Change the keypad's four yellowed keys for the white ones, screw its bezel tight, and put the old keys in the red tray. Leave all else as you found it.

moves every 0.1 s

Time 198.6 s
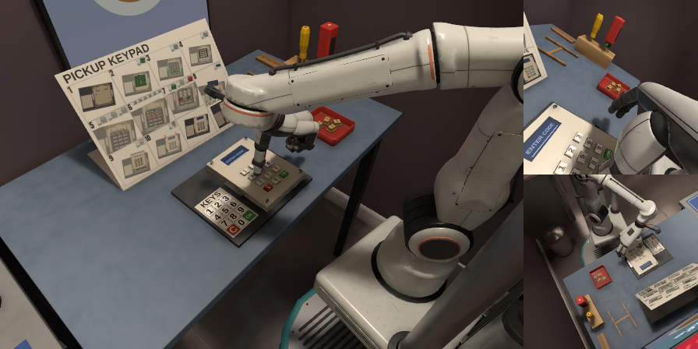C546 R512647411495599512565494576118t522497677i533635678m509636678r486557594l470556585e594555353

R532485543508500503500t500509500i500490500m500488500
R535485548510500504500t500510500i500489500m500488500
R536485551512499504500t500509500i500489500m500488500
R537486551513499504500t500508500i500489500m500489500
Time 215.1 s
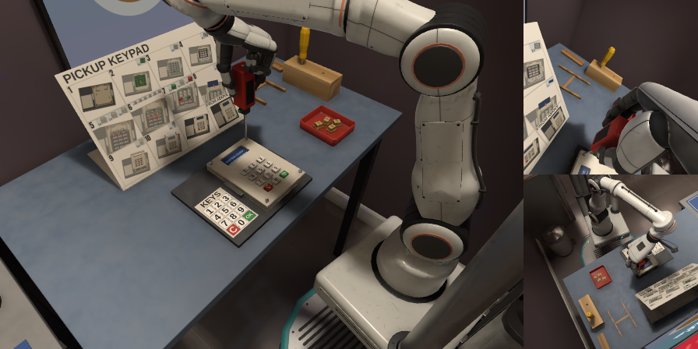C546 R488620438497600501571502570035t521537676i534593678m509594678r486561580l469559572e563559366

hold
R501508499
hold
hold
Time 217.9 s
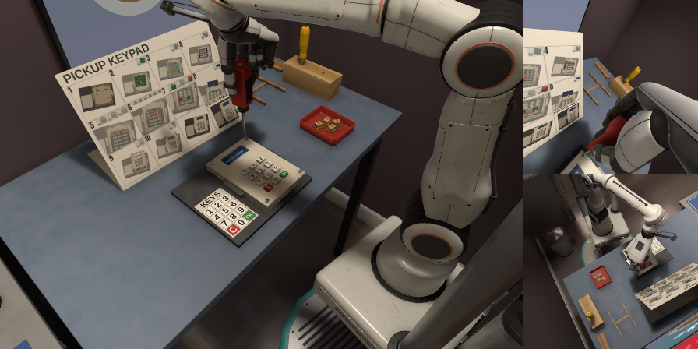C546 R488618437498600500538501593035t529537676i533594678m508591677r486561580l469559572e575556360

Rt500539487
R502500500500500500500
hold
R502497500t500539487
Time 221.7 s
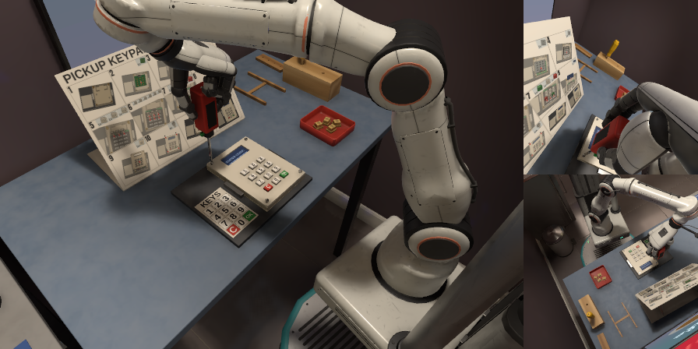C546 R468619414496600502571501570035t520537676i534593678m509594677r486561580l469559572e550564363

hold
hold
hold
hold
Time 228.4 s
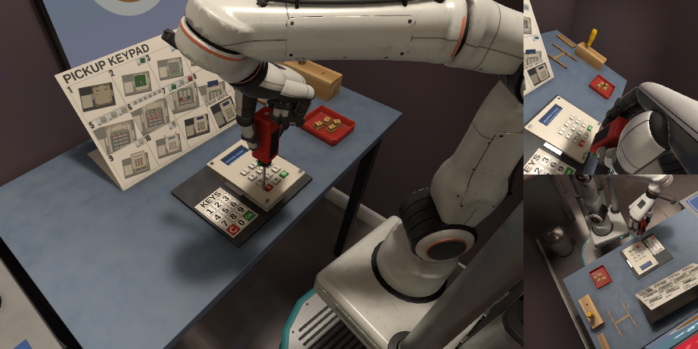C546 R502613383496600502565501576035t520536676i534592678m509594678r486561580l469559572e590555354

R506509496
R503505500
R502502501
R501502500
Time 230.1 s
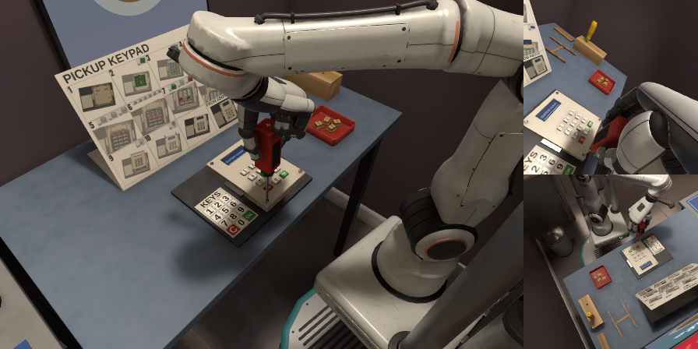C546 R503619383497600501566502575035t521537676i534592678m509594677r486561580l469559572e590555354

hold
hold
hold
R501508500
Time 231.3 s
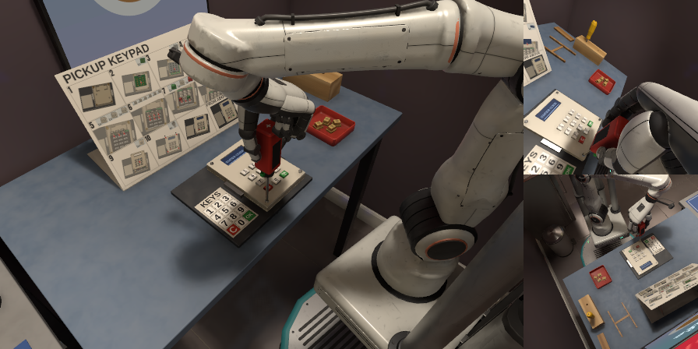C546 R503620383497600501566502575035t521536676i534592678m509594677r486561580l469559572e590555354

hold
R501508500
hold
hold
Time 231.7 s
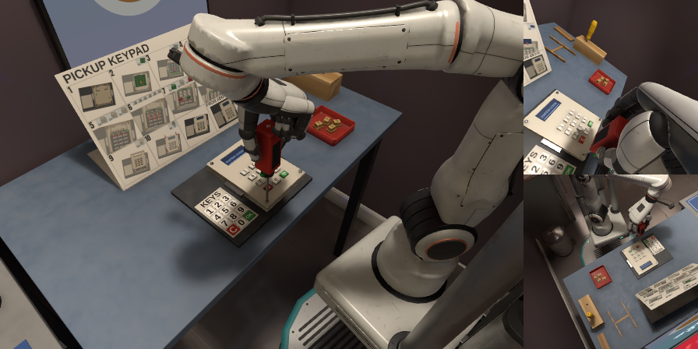C546 R503620383497600501566502575035t521536676i534592678m509594677r486561580l469559572e590555354

hold
hold
hold
hold
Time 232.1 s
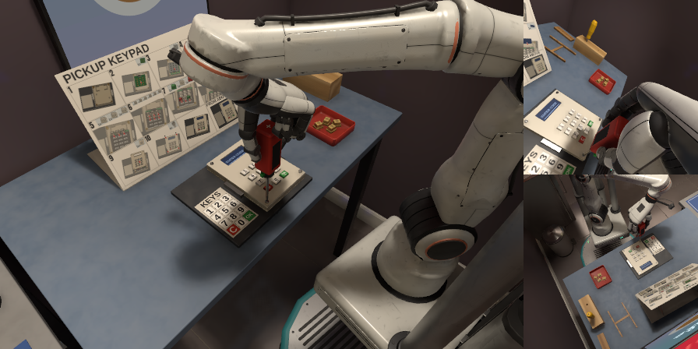C546 R503620383497600501566502575035t520537676i534592678m509594677r486561580l469559572e590555354

hold
R501507499t511538488m498479492
Rt515538488i497485495
hold
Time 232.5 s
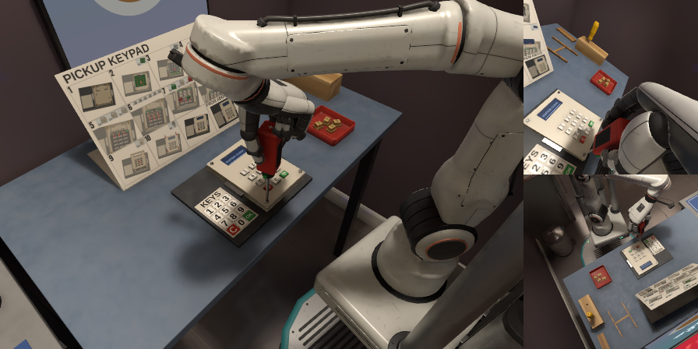C546 R503620383496600501564502577035t512536675i534589678m510596678r486561579l469559572e591555354

Rt517539488m497478492
hold
Rt518539488
hold
Rt520539487
hold
R502502500
R502498500499502499500t521540487i497484494
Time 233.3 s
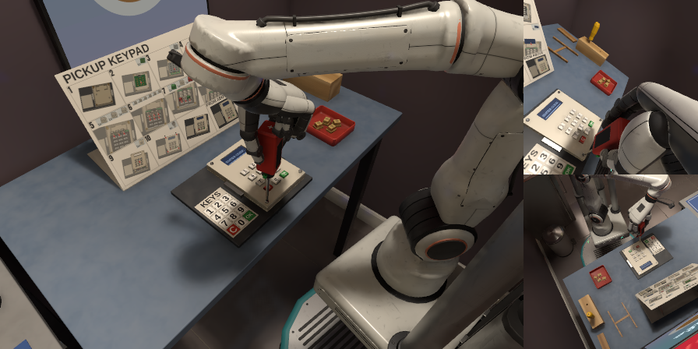C546 R503620383497600501564501577035t513536675i534590678m510596678r486561580l469559572e591555354

R501496500500496499500
R501496500500490500500
R501496500500487500500t521540486m498478491
R500496500500487500500
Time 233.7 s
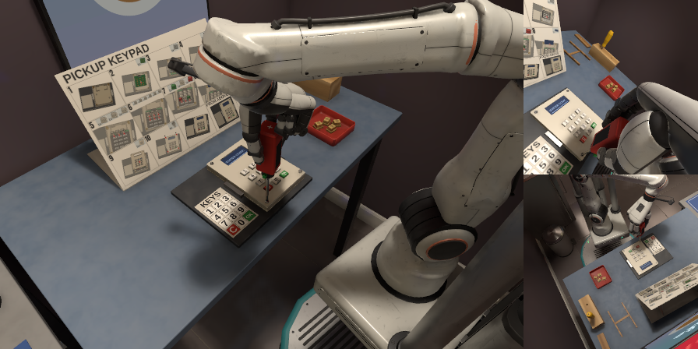C546 R503620383498600500548501587036t521536676i534592678m509594678r486561580l469559572e595556354

R500495501500488500500
R500495501500490501500t513540486i497480493
R500494501500491501500t510540486m499482492
R501494500500492501500
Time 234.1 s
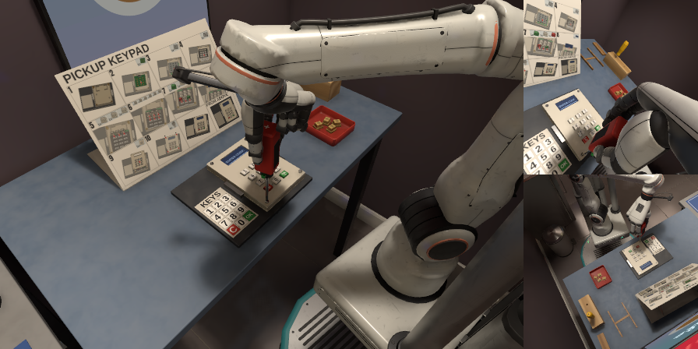C546 R503620383498600499533501595035t527536676i533593678m508592678r486561580l469559572e601556355

R501494500t506540486
Rt504539487i497478493m500484493
hold
Rt502539487
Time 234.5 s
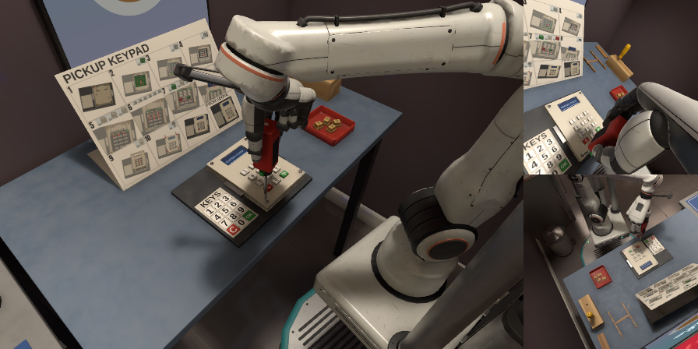C546 R502618383497600500531501595035t529536677i532594678m508591677r486561580l469559572e602556355

hold
R501498501t499539487i498478493
R501495501
R504491503500502500500
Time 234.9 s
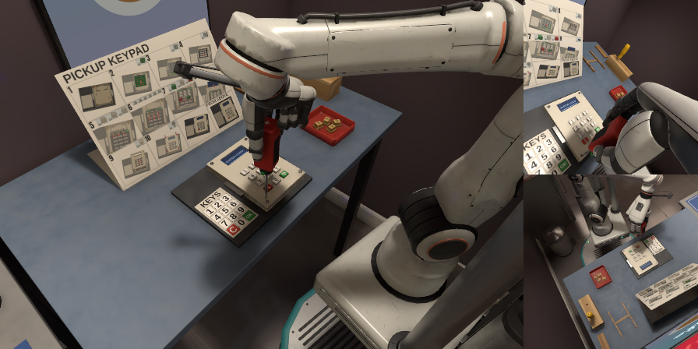C546 R503617383497600499532501595035t527536677i533594678m508591677r486561580l469559572e602556355

R507487507500505500500t499539487
R513486513500512500500
R518487520500518499500
R522489524500524499500t499539487i498479494
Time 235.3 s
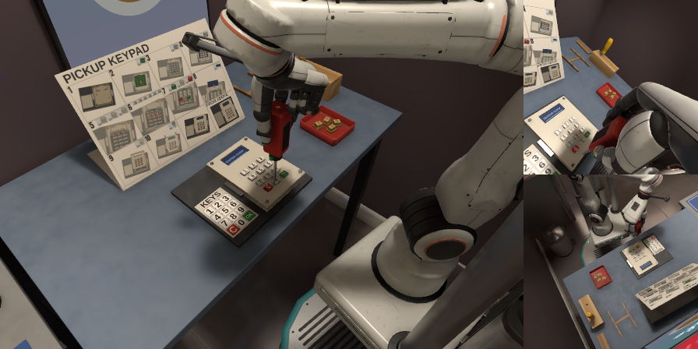C546 R509612389497600500550502586035t526536676i533593678m508592678r486561580l469559572e602556354

R524492526500528499500
R525495528500530499500
R525498528500530499500
R524503526500526498500t500538487
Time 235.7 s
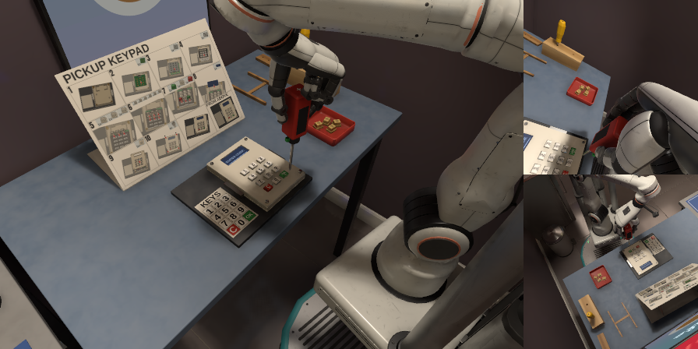C546 R519610401496600501582503557035t524536676i533593678m508593678r486561580l469559572e597556352

R522506524501521498500
R516509517501514499500
R509511509500508499500
R504509503
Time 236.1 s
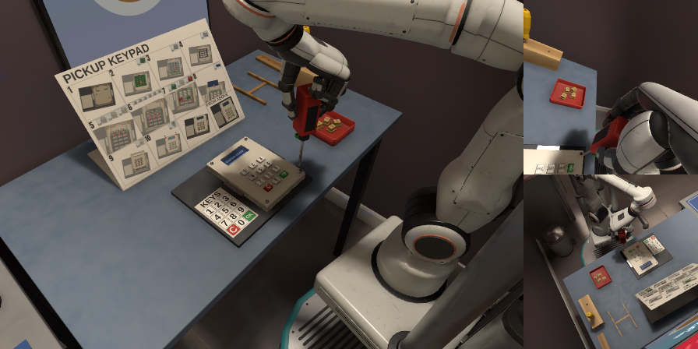C546 R524615407497600501591502541035t522536676i533593678m509593678r486561580l469559572e595556351

R502505501
R501502500
R501501500
hold
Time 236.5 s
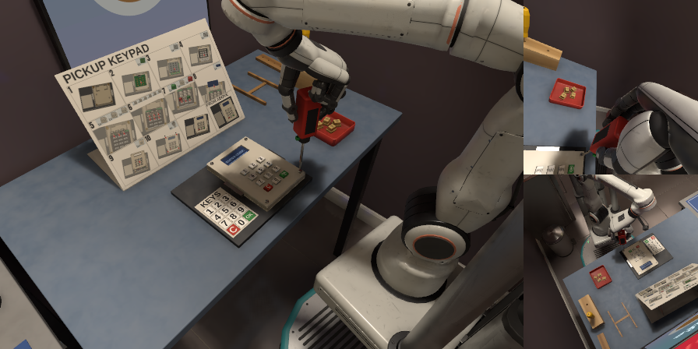C546 R525616407498600501591501541035t522536676i533593678m509593678r486561580l469559572e594556352

hold
Rt501538487i498480494m500482492
hold
hold
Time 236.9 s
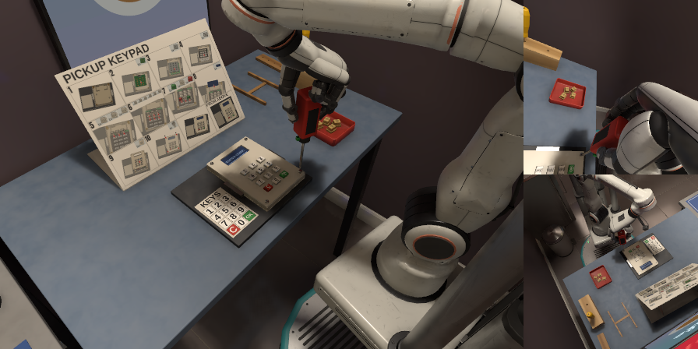C546 R525616407498600501591501541035t520537676i534592678m510594678r486561580l469559572e594556352

hold
R500499501
hold
hold
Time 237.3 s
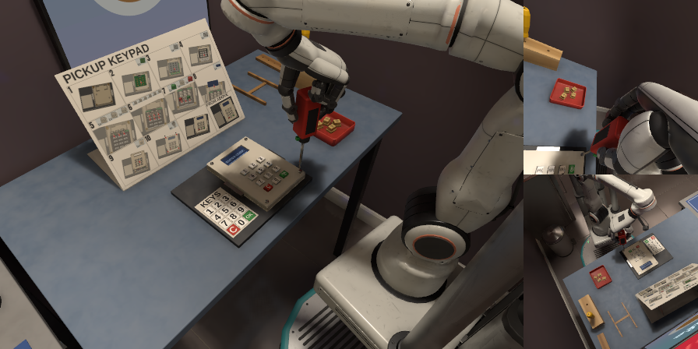C546 R524616407498600501591501541035t520537676i534592678m510594678r486561580l469559572e594556352

R501499500
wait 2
R501502501501500499500
R501505501
R501506500i497481494m498480491
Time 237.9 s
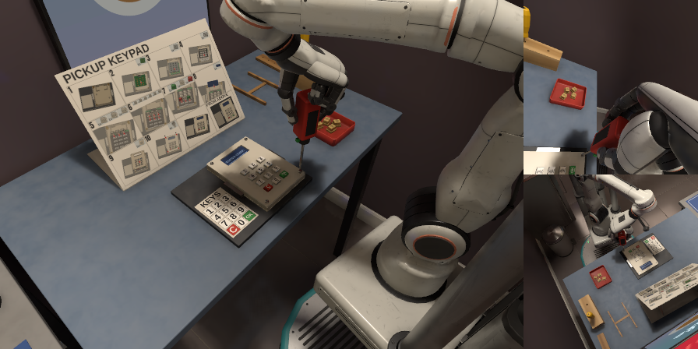C546 R524618408499600502591500541035t520537676i534592678m510594678r486561580l469559572e594555352

R502506500
R501507501
R501509500
hold
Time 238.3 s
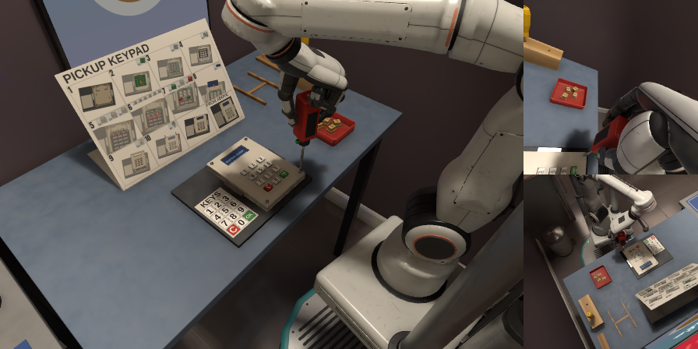C546 R525619408498600503591501541035t520536676i533592678m509594677r486561580l469559572e594555352

Rt505538487m499482493
hold
hold
hold
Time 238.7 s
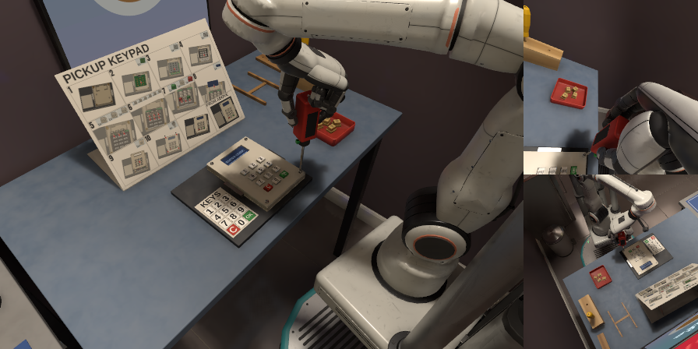C546 R525619408498600503591501541035t520536676i533592678m509594677r486561580l469559572e594555352

R501508499
hold
R501508499
hold
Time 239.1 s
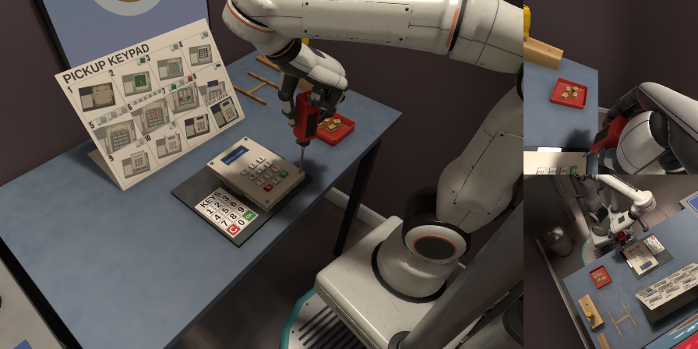C546 R525619408498600503591501541035t520536676i533592678m509594677r486561580l469559572e594556352

R500508499
hold
R501508499
hold
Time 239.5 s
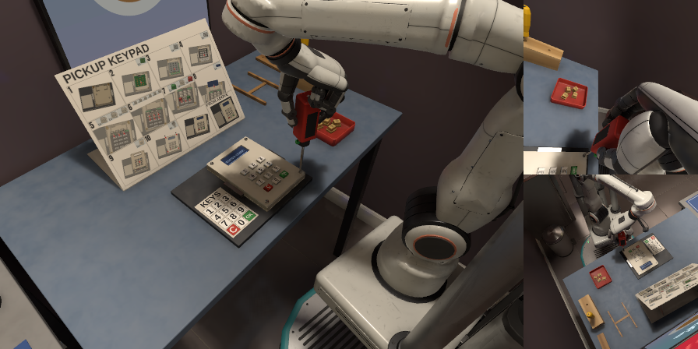C546 R525620408498600503591501541035t520536676i533592678m509594677r486561580l469559572e594555352

R501509499
hold
hold
hold
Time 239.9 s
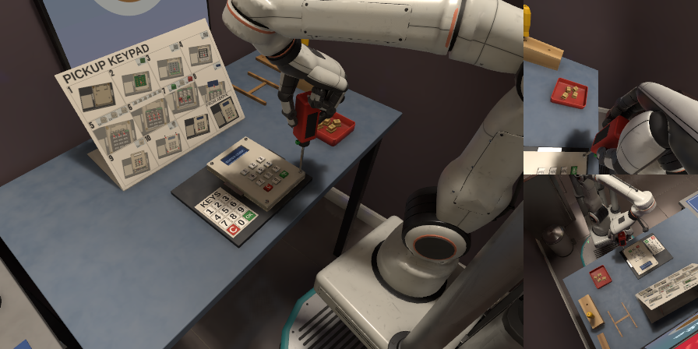C546 R525620408498600503591501541035t520536676i533592678m509594677r486561580l469559572e594555352

hold
hold
hold
R501509499
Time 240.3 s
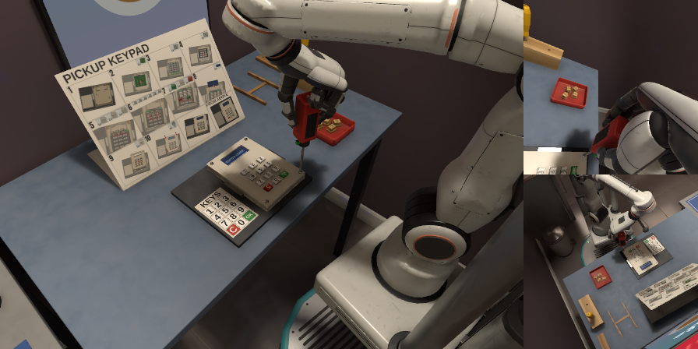C546 R525620408498600503591501541035t520536676i533592678m509594677r486561580l469559572e594556352

hold
hold
hold
hold
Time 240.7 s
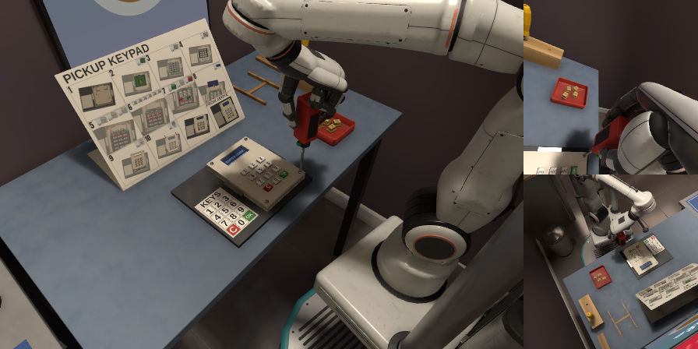C546 R525620408498600503591501542035t514537675i534591678m509596678r486561580l469559572e594556352

R500508498500501499500
hold
R501508499
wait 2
R501503499
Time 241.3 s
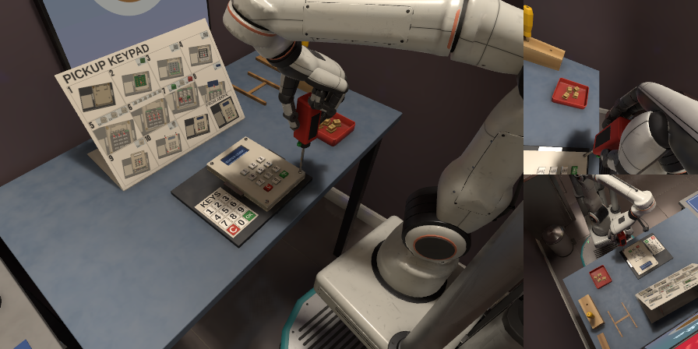C546 R525620408498600503591500542035t513537675i534590678m510596678r486562579l469559572e595556351

R501499499499501499500
R501498499499495499500
R501497499499489499500
R500497500500486500500
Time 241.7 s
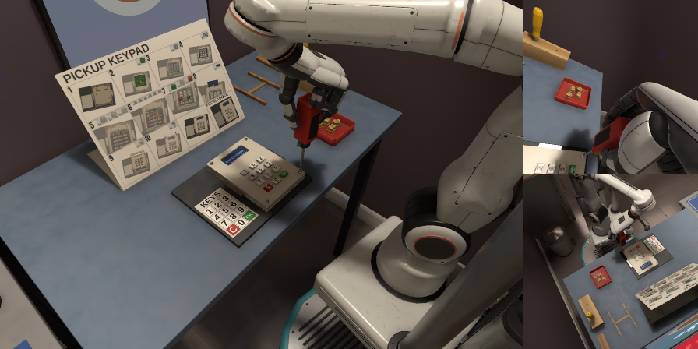C546 R525620408499600502586500550035t516537676i534591678m509596678r486561580l469559572e597556351

R500497500500485500500t508538488i497481494
R501497500500487500500
R501497500500489500500t504538487m499482493
R501498500500490500500
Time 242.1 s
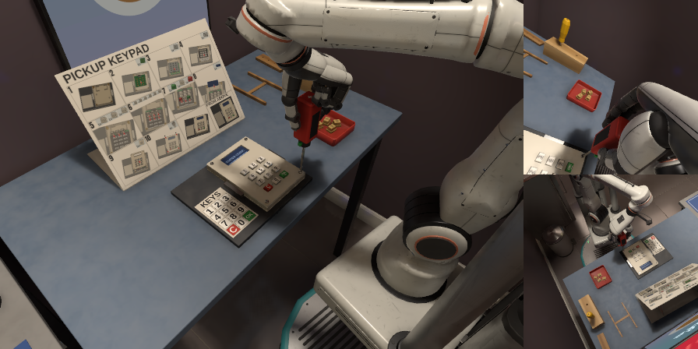C546 R524619408499600502574500567036t518536676i533592678m509594678r486561580l469559572e603557349

R500497500500491501500t503538487i498481493
R500498500500495501500
hold
hold
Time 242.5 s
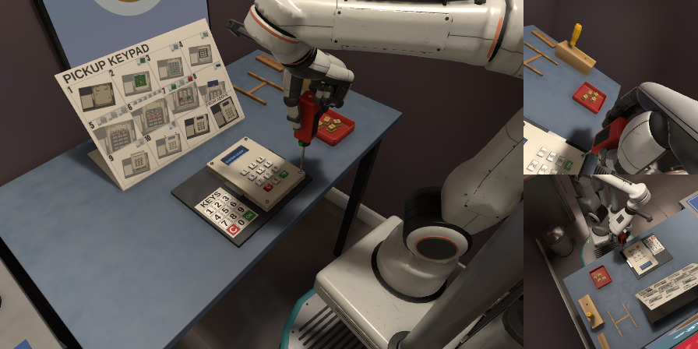C546 R524619407498600502568500573035t516536676i534591678m509595678r486561580l469559572e605557349

Rt503538488
hold
R501497500
R501494501
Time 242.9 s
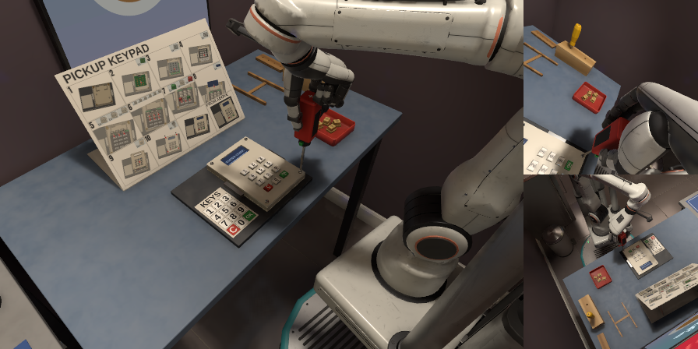C546 R524619407498600502568500573035t515536676i533591678m509595678r486561580l469559572e605557349

R503491507
R504489514
R507487526t503538488i498483495
R509486537
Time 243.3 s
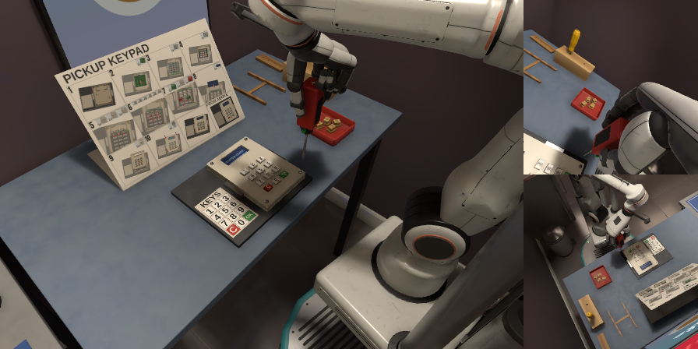C546 R526614416498600501568501573035t514536676i534590678m509595678r486561580l469559572e604557348

R512487549501501500500
R514487556501502500500
R516487561501502500500
R516488562502502500500
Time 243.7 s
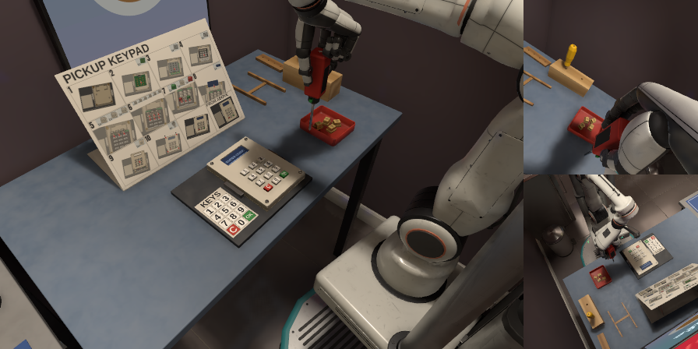C546 R532609440498600500570502571035t513536676i534590678m509595678r486561580l469559572e596556348

R516489562502502499500
R515490561502503499500
R516491562
R516492562503502500500
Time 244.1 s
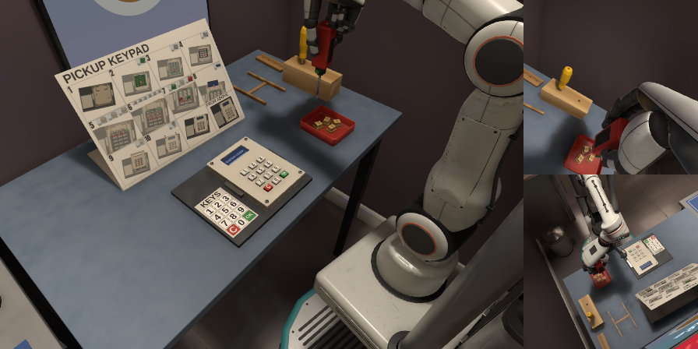C546 R538605467498600500572501569035t513536676i534590678m509595678r486561580l469559572e584555359

R516492561503502500500
R515493561503502500500
R515494562502502500500
R515496560502502500500
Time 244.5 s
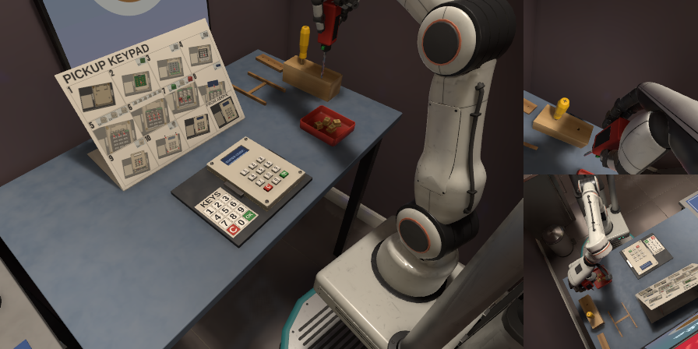C546 R544603494498600500574501567035t513536676i534590678m509595678r486561580l469559572e575559377

R514499552
R511501543503501500500
R507505528t503538488m500481493
R503508515
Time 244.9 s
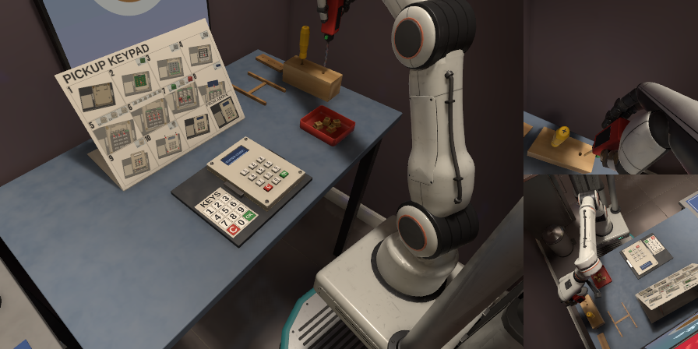C546 R548605510498600501575501566035t512536675i534589678m510595678r486561580l469559572e570566392

R501506505
R500503500
R500500499
hold
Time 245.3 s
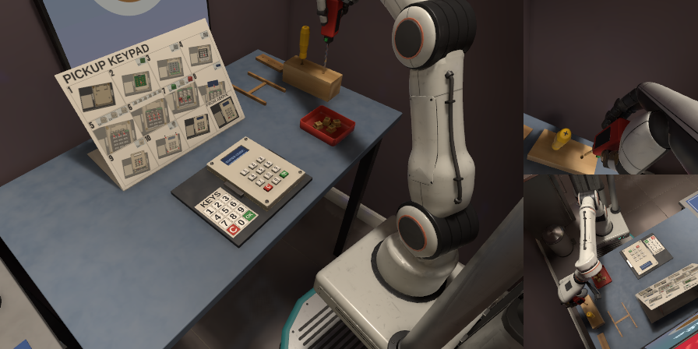C546 R548607511498600502575500566035t512536675i534589678m511595678r486561580l469559572e570566392

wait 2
Rt506538488i497485495
hold
R500498497
hold
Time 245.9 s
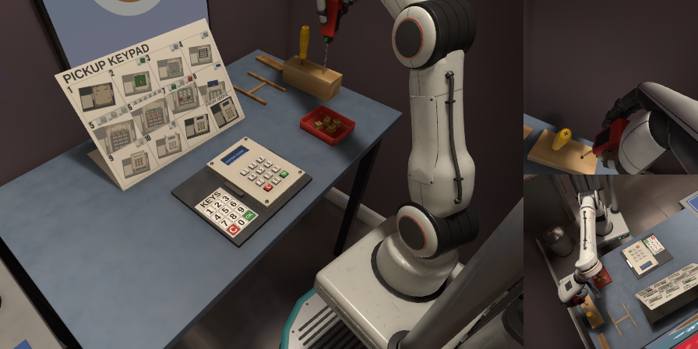C546 R548607511498600503575500566035t512536675i534589678m511595678r486561580l469559572e571565392

hold
hold
R502502500499505500500
R502505500499510501500
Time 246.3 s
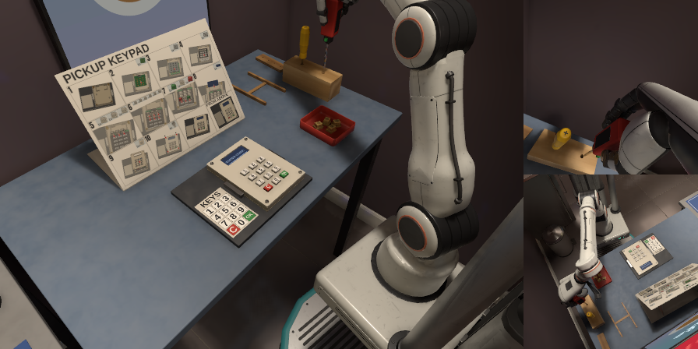C546 R548607510498600502577500564035t512536675i533589678m511595678r486561580l469559572e570566393

R502507501500512501500
R502506501500511500500
R502506500499507500500
R501507499
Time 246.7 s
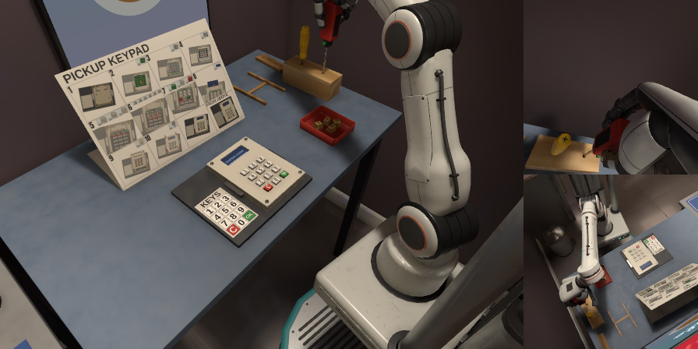C546 R548611511497600502586501551035t512536675i533589678m511595678r486561580l469559572e568569397

R501506499
R500505499
R500503499t507538488
hold
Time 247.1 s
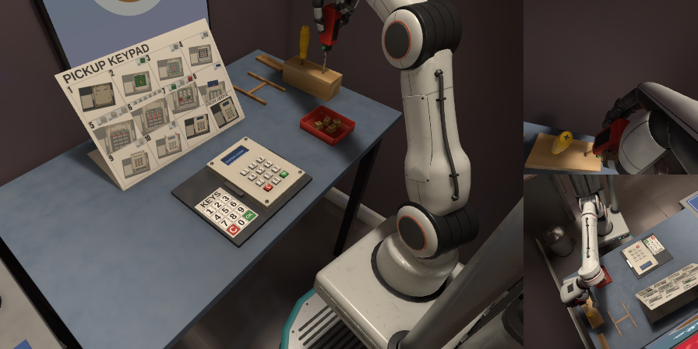C546 R548614511498600502586501551035t512536675i533589678m511595678r486561580l469559572e568569397

hold
R501508499
R501519499
R501524499500500500500
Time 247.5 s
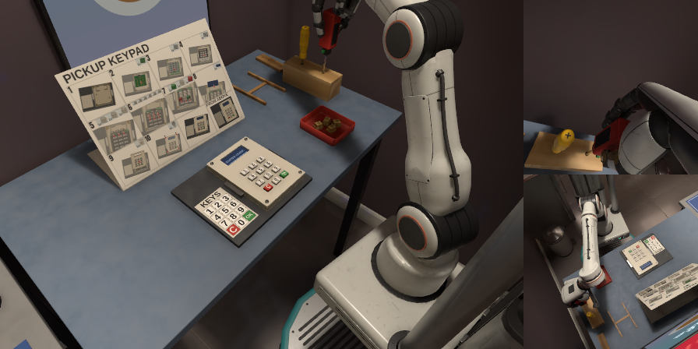C546 R548618511498600502586501551035t512536675i534589678m511595678r486561580l469559572e568568396

R501521498
R500517498
R500513499t505530492i498489496m498485495
R500506499t502510498i499496499m499495498
